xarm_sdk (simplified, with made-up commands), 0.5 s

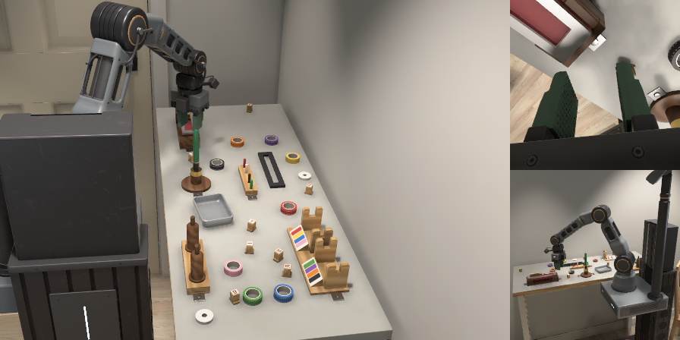R 420 -246 943, 1 0 -100, -58 -81 -1, 38. Base. Camera -1121 -161 1729, 84 -15 -52, -15 -99 5
arm.set_servo_cartesian([420.4, -245.9, 943.0, -179.6, -0.2, -35.7])
arm.set_gripper_position(341)
base.move(0.0, 0.0, 0.0)

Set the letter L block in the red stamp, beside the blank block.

arm.set_servo_cartesian([365.7, -247.0, 900.3, -180.0, 0.0, -59.8])
